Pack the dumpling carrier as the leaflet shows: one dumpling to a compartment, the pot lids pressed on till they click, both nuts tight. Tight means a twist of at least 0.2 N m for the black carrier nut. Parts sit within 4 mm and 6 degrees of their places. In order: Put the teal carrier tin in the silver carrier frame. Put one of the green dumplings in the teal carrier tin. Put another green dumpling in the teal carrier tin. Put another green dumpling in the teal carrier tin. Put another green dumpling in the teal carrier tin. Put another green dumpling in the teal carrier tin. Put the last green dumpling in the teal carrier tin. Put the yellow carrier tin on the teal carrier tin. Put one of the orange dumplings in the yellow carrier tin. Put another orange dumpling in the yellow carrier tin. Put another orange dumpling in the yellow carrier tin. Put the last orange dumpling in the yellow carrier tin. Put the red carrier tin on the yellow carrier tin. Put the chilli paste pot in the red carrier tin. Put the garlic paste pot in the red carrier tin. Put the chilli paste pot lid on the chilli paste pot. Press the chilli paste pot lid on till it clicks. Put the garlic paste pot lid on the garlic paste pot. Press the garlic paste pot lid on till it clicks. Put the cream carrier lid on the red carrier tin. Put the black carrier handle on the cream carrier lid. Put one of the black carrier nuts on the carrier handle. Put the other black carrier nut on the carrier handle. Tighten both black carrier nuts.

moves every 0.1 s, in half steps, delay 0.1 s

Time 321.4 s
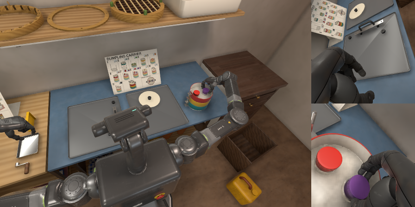C551 R607711454500600501446499584045t515516624i524576626m506576626r490543556l478542551e612668359 L355680336500600500424500434019t515477624i515430625m506456574r490460566l478460559e357665259

Rt500496500r500497504l501498505
Rr500499505l500499504
Rr500499503l501498504
Rr500500502l500499504
Rr500500502l501499504
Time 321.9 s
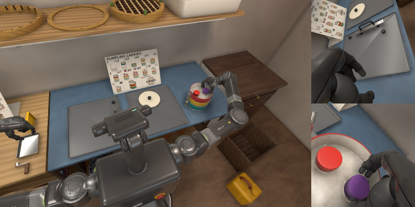C551 R607711454500600500446499584054t515512624i524581626m506581626r490541561l478540555e612668359 L355680336500600500424500434019t515477624i515430625m506456574r490460566l478460559e357665259

Rr500500502
Rr500500502
Rr500500502l500500501
Rr500500502
R498492500
R498484500r500499502
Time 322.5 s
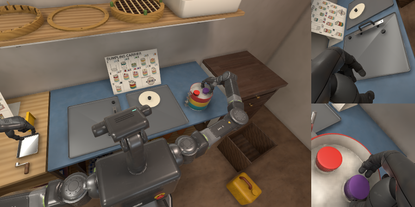C551 R607711454500600500446499584054t515512624i524581625m506581626r490541565l479539559e612668359 L355680336500600500424500434019t515477624i515430625m506456574r490460566l478460559e357665259

R498478500
R498476500
R498482500
R498490500
hold
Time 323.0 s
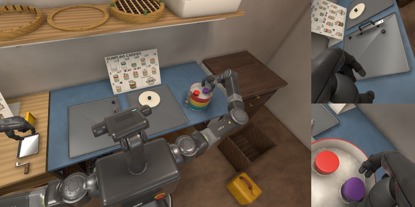C551 R606707454500600501446499584054t515512624i524581625m506582626r490540566l479539560e611667360 L355680336500600500424500434019t515477624i515430625m506456574r490460566l478460559e357665259

hold
Rt500504500i500496500m500496500
Rt500510500i500490500m500490500
Rt500512500i500488500m500487500
Rt500511500i500487500m500487500
Rt500510500i500494500m500494500
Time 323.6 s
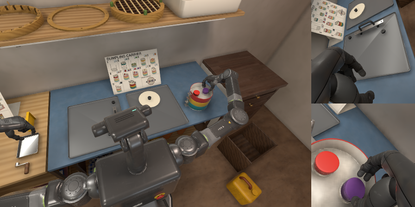C551 R606706454500600501446499584034t515522624i524571626m506570626r490540566l479539560e611667360 L355680336500600500424500434019t515477624i515430625m506456574r490460566l478460559e357665259

Rt500503500i500495500m500495500
Rt500504500
Rt501503499i499496499m500496499
Rt500501500i500499500m500499500
Rt500501500
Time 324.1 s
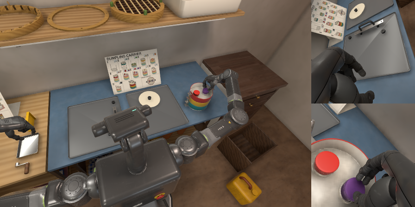C551 R606707454500600501446499584018t515530624i524563625m506563625r490540566l479539560e611667360 L355680336500600500424500434019t515477624i515430625m506456574r490460566l478460559e357665259

Rm500501500
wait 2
R500500498
R500504498
R500506500
R498508500
R498508500
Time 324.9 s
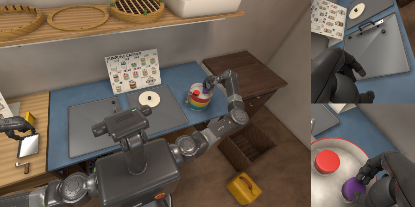C551 R606707454500600501446499584018t515530624i524563626m506563625r490540566l479539560e611667359 L355680336500600500424500434019t515477624i515430625m506456574r490460566l478460559e357665259

R500510500
R500510500
R500514500
R500518500
R502520500
